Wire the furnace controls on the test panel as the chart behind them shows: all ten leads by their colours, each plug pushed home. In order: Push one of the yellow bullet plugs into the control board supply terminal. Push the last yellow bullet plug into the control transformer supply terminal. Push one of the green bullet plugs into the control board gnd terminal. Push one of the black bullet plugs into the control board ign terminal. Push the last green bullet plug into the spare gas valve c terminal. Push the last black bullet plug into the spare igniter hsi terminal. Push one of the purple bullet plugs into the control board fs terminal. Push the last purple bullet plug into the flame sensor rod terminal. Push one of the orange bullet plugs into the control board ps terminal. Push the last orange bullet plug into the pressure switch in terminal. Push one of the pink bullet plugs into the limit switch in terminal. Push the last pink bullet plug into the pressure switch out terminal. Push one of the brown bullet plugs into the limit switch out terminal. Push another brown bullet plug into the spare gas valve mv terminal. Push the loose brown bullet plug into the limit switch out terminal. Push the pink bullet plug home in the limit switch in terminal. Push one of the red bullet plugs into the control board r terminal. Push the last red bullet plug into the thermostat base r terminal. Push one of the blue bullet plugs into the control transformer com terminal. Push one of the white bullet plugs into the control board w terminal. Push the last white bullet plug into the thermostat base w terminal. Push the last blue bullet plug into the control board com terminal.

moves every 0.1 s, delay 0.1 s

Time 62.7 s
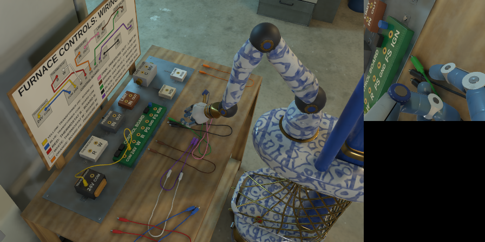C550 R503795501433564537556577469024t500529602i514508646m486508647e569677485

R469505509500504500500
R470509507500504500500
R476511506500503500500
R484512504500502500500
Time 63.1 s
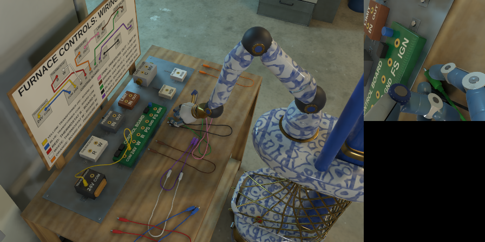C550 R491798504435564541555577466024t500528602i514508646m486508647e563682487

R493512502
R502509498m498505502
R508506495m496514504
R510504493m494523505
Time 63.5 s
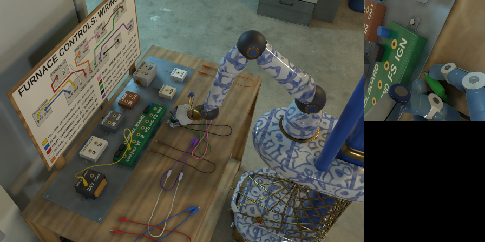C550 R489801504435564541554577465022t500529602i514508646m488499644e559686487

R512503493m490525506
R513504493t500500499m489527506
R513506493m488527505
R509506495m489527505
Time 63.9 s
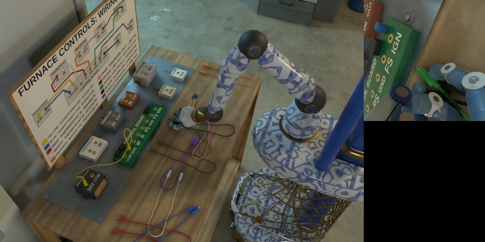C550 R493801502435564542553577465026t500529602i514507646m482503647e560685486

Rm496523502
R502505498t500500501m500520502
Rm505517501
Rm509515501
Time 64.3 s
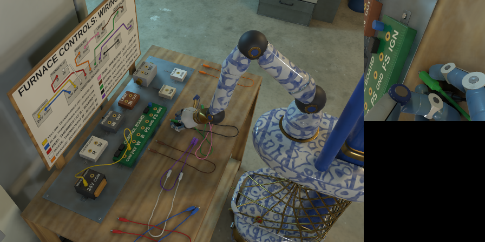C550 R494801501435563542553577465027t500529602i514507646m481507648e560685486

Ri499501501m512513500
Ri498502501m513512499
Ri497504501m513512498
Rt500499501i497506501m510513498
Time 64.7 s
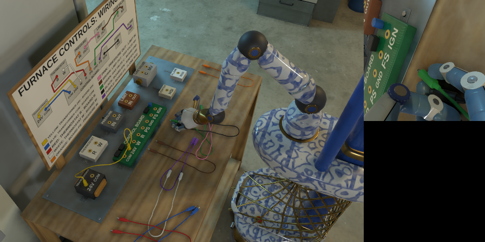C550 R494801500435564541553577465022t500529602i514506647m488506647e560685486

Rt500499502i496507500m508515497
Ri496509500m505515497
R503499500
R506492498
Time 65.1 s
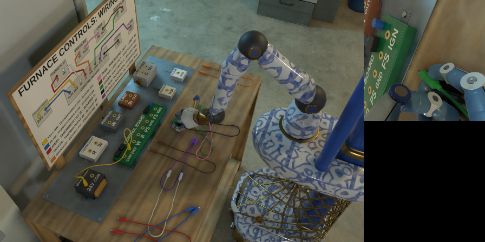C550 R494801501435564542554577465022t500528603i513507647m489508645e560685485

R510492495t500500499i500499500m497497502
R514496492i499492498m494487503
R511503494i499486495m496483502
R506511498i499492497m498488500
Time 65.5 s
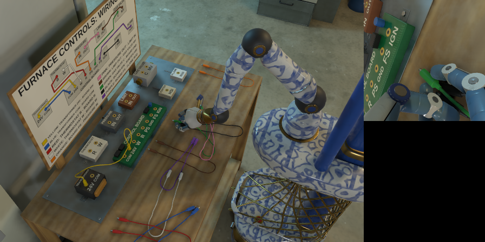C550 R499799498436564541554577465025t500528602i514508647m485508648e563682484

R501512500i500500499m501499499
Ri500505502m502505499
Ri500505502
Rt500501502i500507503m503512499
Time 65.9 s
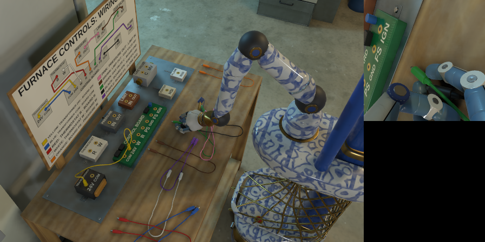C550 R499802498436564541554577465022t500528602i513504645m485502647e561684485

Rt500500498i496506502m507511499
Rt500498497i479494488m522496488
Rt500496499m522497488
Rt500499498m522497487
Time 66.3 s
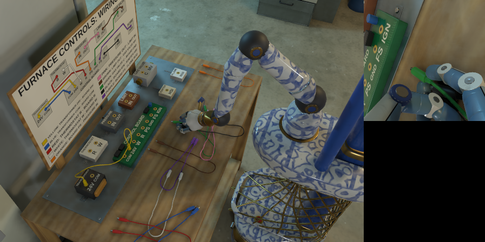C550 R499802498436564541554577465014t500527600i508503644m492504643e561684484

Rt500501500m518493486
Rt500502499m513493490
Rt500502501m510492492
Rt500501501m508493494
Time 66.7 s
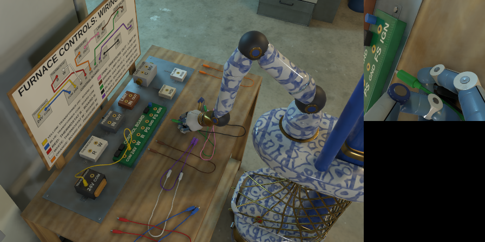C550 R499802498436564541554577465010t500527599i505496640m498504640e561684485

Rt500500502
hold
Rt500497498
Rt500495500
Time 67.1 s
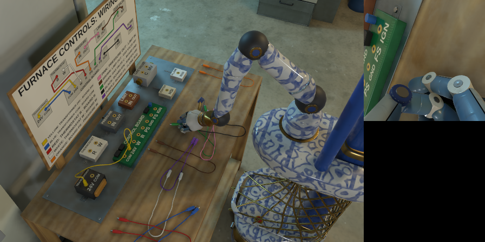C550 R499802498436565541554576465013t500528599i493492632m499504640e561684485

Rt500496499
Rt500500501
Rt500503501
Rt500504502
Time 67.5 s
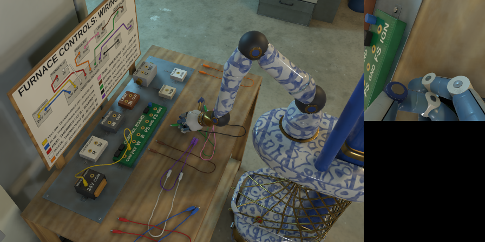C550 R499802498436564542554577465010t500525599i493492632m499504640e561684485

Rt500503503
hold
hold
hold
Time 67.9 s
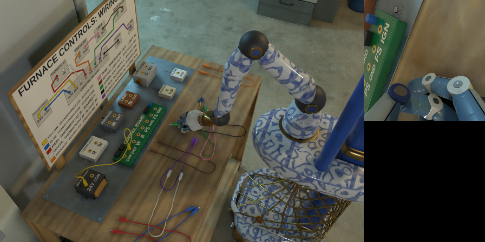C550 R499802498436564541554576465013t500528600i493492631m499504640e561684485

Rt500499501
Rt500497497
Rt500495500
Rt500496499
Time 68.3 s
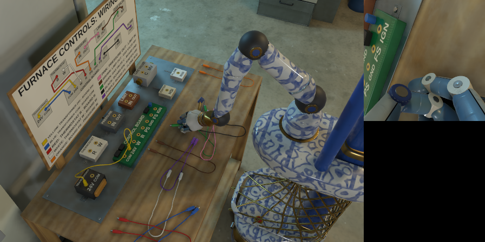C550 R499802498436565541555576465012t500527598i493492631m499504640e561684485

Rt500501500
Rt500503501
Rt500504502
Rt500502503
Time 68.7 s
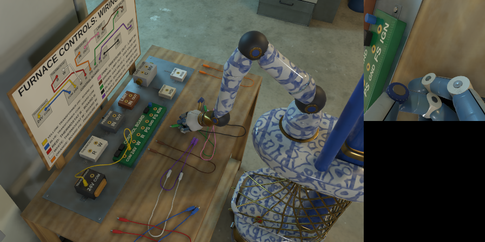C550 R499803498436564542554577465012t500526599i493492631m499504640e561684485

Rt500502503
Rt500501502
Rt500500502
hold
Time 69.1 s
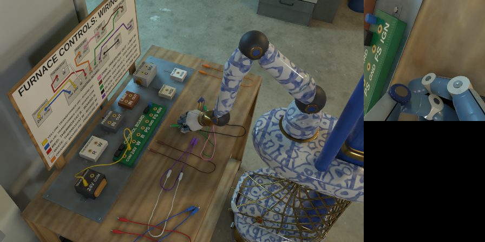C550 R499802498436565541555576465013t500528600i492492631m499504640e561684484

Rt500497498
Rt500495501
Rt500494501
Rt500499500
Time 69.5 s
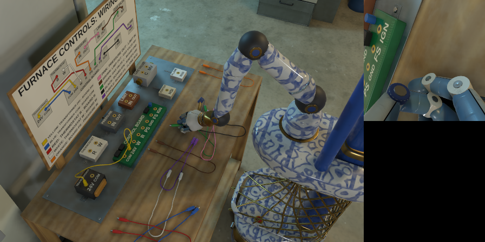C550 R499803498436564541554576465011t500525599i492492631m499504640e561684485

Rt500503500
R501494500
R503487500500499500500t500504502
R506485501499493500500t500502503
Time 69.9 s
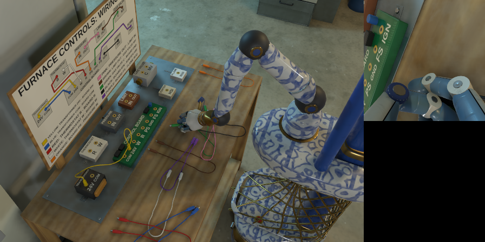C550 R500801498436564541554577466012t500526600i492492631m499504640e561684484

R508488502499485499500e518487527
R510491502499480499500e520490542
R512493502499477499500e523494548
R512495502499478500500t500500499e522497545
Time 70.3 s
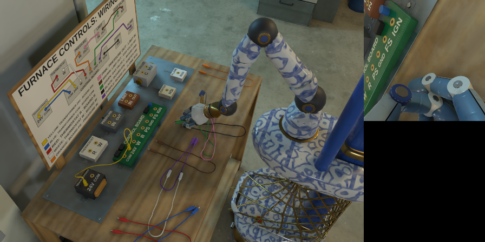C550 R503796498429565526562576478013t500528603i492492631m499504640e569678494

R511498502499481501500t500500498e520501540
R509499501499485501500e516503533
R508499500500489501500e513503525
R505500500500494501500t500500501
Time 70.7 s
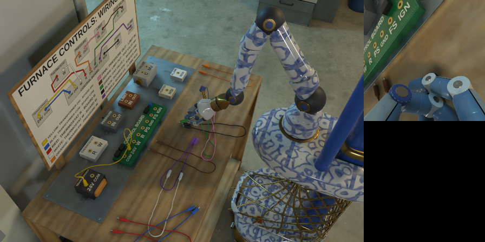C550 R507795499424565508565576494013t500528601i492492631m499504640e577678510

R502500500
R500500500499499501500t500500502
hold
hold
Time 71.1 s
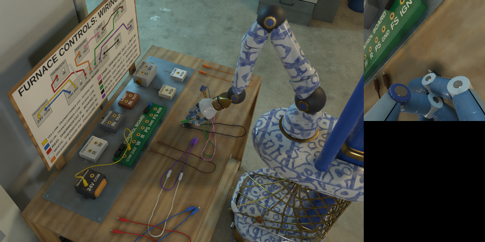C550 R508795499423564505564577496013t500528602i492492631m499504640e579678514

hold
Rt500500499i511511512m486505507
Rt500500498i516513513
hold
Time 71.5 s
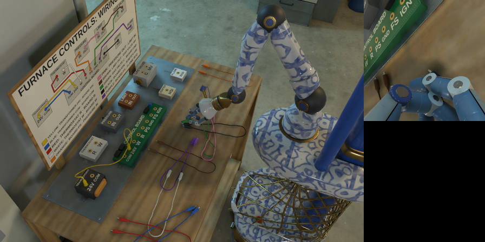C550 R508795499423564505564577496014t500528602i494495635m495507643e579679514

Ri515510508
Rt500500501i511506504m498500500
hold
hold
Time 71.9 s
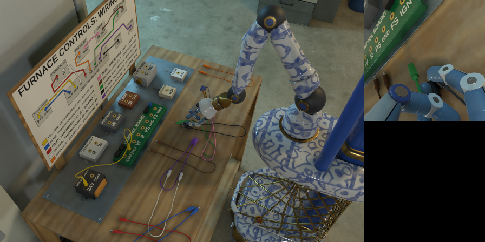C550 R508795499423564505564577496024t500528601i512507646m486509647e579679514

Rt500500501
hold
hold
hold
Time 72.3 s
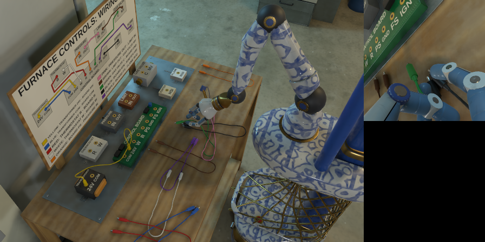C550 R508795499423564505564577496026t500528602i515508647m485509647e579679514

hold
hold
hold
hold
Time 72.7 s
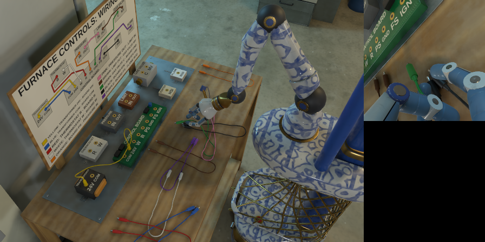C550 R508795499423564505564577496026t500528603i515508647m485509647e579679514

hold
hold
hold
hold
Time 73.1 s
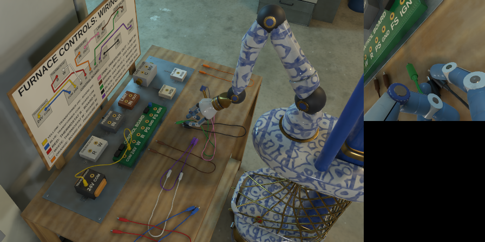C550 R508795499423564505564577496026t500528603i515508647m485509647e579679514

hold
hold
R494500497e498502501
R487500493e496505503
R482501491e492506500
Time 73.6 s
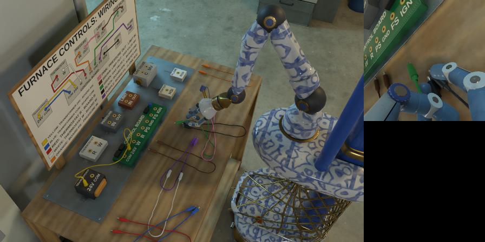C550 R507795498423564505564577496026t500528603i515508647m485509647e578679514

R480501491e489505496
R483500491e490504494
R488500493
R494500497
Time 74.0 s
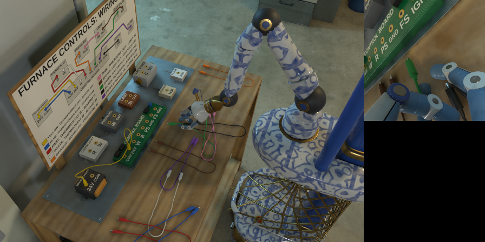C550 R499795494423564505564577496026t500528603i515508647m485509647e574681513

hold
hold
hold
hold
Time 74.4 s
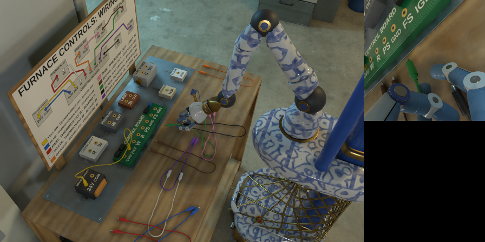C550 R498795494423564505564577496026t500528603i515508647m485509647e573682513

Ri511507500m489506500
Ri512507501m488507501
Ri513508501m487507501
Ri514508501m486508501
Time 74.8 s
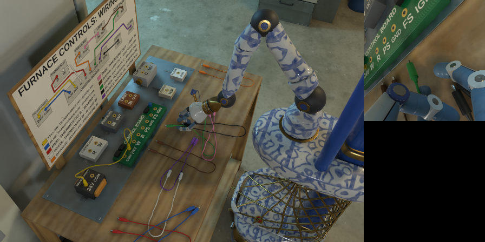C550 R498795494423564505564577496036t500528603i522512647m479512647e574682513

Ri514508500m486508500
Ri514508499m486508499
Ri511506499m489506499
Ri507504499m493504499
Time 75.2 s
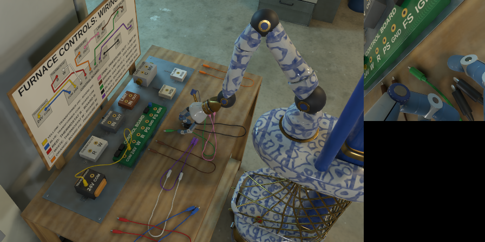C550 R498795494423564505564577496060t500528603i537521647m464521647e574682513

hold
Rm498501500
hold
hold
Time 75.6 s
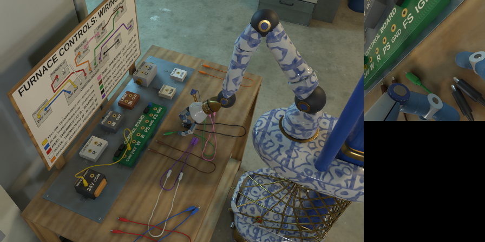C550 R498795494423564505564577496070t500528603i544525647m457525647e574682513

R500496500500495499500
R500492499500490499500
R501493497500486500500
R502497495500484500500e515505525
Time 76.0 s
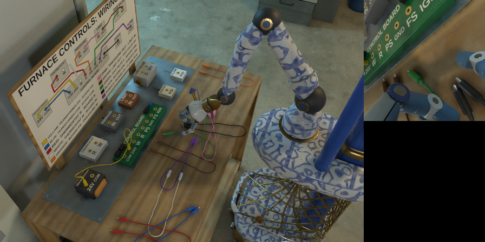C550 R498794493424565499565576500070t500528603i544525647m456525647e576681514

R503501495500486500500e512510527
R503503496499490501500
R502502498499494501500
hold
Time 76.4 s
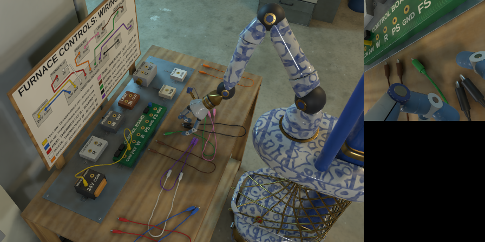C550 R499794491425564485563577513070t500528603i544525647m456525647e581683523

R500500500
hold
Ri492495500m509495500
Ri487493502m512493502
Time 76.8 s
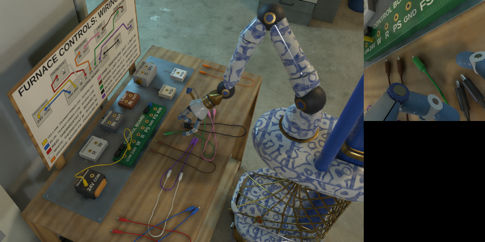C550 R499794491425564483562577514070t500528603i544525647m456525647e581684525

Ri489494503
Ri489494502m511493502
Ri487493500m513493500
Ri486492499m514492499
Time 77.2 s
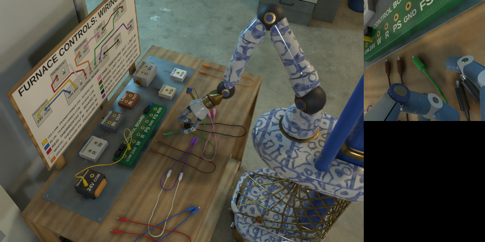C550 R499794491425564483562577514051t500528603i531518649m469517649e581684525

Ri486492498m515492498
Ri489493498m511494498
hold
hold
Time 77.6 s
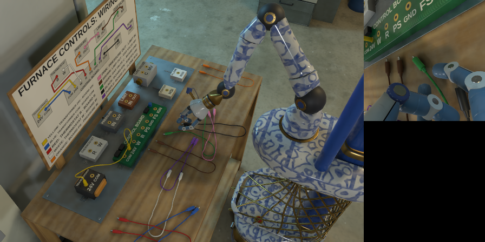C550 R499794491425564483562577514027t500528603i516509647m485509647e581684525

hold
hold
R494504495
R488508490
R485513487
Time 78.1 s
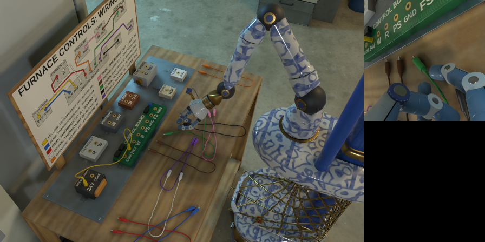C550 R498794490425564483562577514024t500528603i514508647m487508647e580685525

R487516488
R491516492
R495512496
R499506498
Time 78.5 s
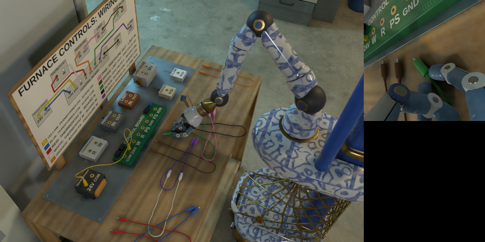C550 R492801485425564483562577514024t500528603i514508647m487508647e572691523

R500504499500500499500i500503501m499503501
R500503500i500507502m498506503
Ri499511502m496509504
Ri488502498m509500498
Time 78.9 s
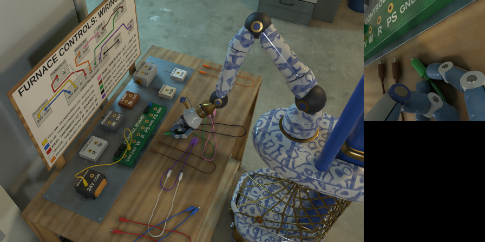C550 R492802485425564483563577514021t500528603i514504646m488504645e571692523

Rt500500499i478495488m520493488
Ri480495488m520493487
Ri488498492m515496490
Ri489501494m514499492
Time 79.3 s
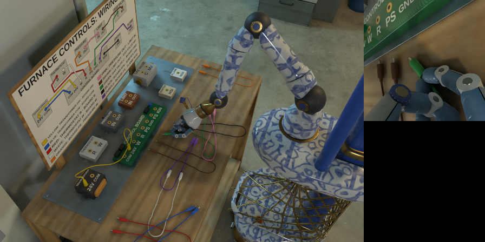C550 R492802485425564483563577514013t500528602i507502643m492502644e571692523

Rt500500501i489501495m513501494
hold
hold
Ri489500495m512500494
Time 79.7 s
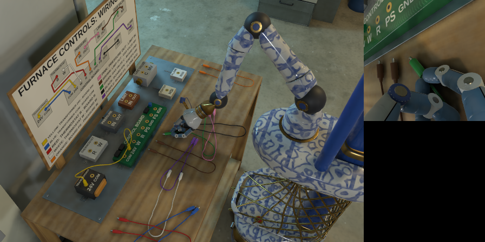C550 R492802485425564483563577514013t500528602i508502643m493502643e570692523

R500500500t500500499
hold
hold
R499492500
R498484501
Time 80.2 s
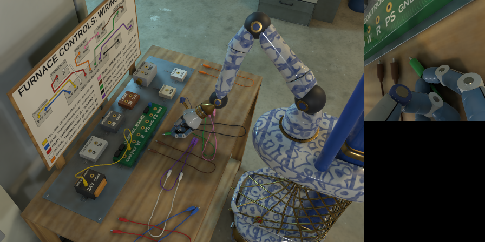C550 R492802485425564483563576514014t500528602i508503644m493502643e570692523

R495475502501501499500
R492470503502502498500
R487470504503502497500
R485474505503502497500
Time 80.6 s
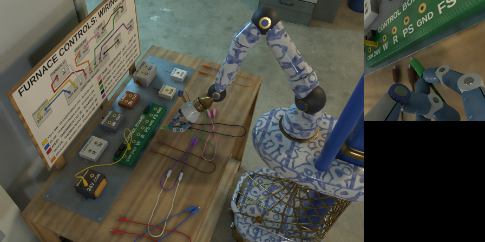C550 R490791486426566486565575514014t500528602i508503644m493502643e575684518

R489485503
hold
hold
hold
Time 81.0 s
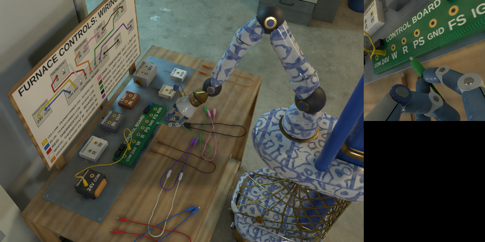C550 R486786487428568488566573515014t500528602i508503644m493502643e577679512

Ri491497496m509497495
Ri484492488m516493488
hold
Rt500500501
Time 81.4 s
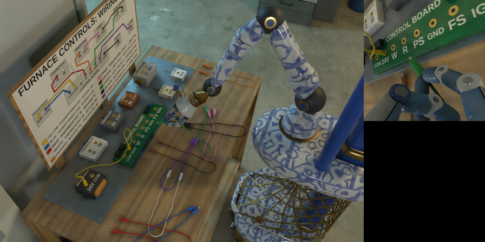C550 R486786487428568488566573515013t500528602i508500643m493499642e577679512

Ri485498491m515499491
hold
Rm514500492
hold
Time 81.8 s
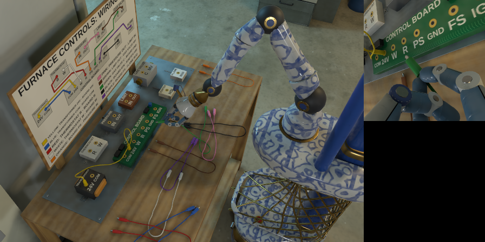C550 R486786487428568488566573515013t500528603i508498642m493497641e577679512

hold
R499491501507495501500
R497484502515489503500
R496482501522483504500
R496484501528478504500
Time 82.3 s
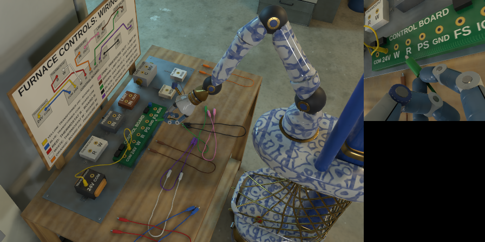C550 R485782488427567490562572533013t500528603i508498642m493497641e579676509

R496485502532475503500
R495485502534474503500
R494484503535473503500
R493484503536473503500
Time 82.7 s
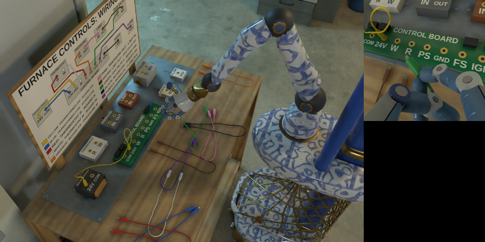C550 R483776488426567495536546581013t500528603i508498642m493497641e581671498

R492486504536474502500
R490488504536474501500
R488491505536474501500
R486495506536474500500
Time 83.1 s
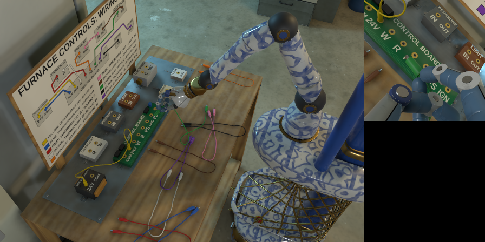C550 R479770490425566501498496600013t500528603i508498642m493497641e581668488

R486500506536474499500e488506475
R486504505536474499500
R487507504536475499500
R489510505536475498500
